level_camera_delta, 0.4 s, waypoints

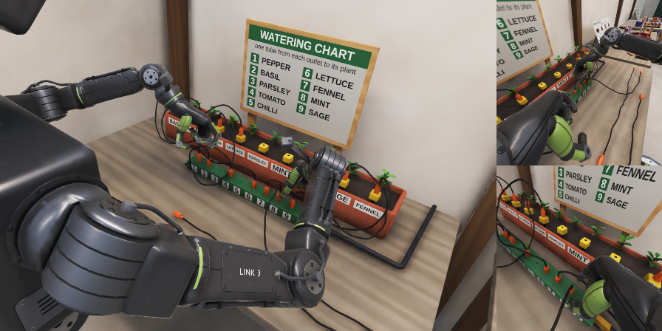R 151 575 755, -41 90 11, 31 3 95, 23, tips 15 20 125, 15 73 125, 6 43 74, -10 40 66, -21 39 60. L -96 475 764, 9 85 -52, -95 -7 -29, 27, tips 16 -18 106, 16 -76 108, 6 -44 74, -10 -40 66, -21 -38 59. Base. Camera 664, 4 56 83, 100 -8 0

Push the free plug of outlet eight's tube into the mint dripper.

R523417480496499489501t500500500i499500500m500500500r500500500l500500499 L500500500500500500501t500500500i500500500m500500500r500500500l500500500 B500500500
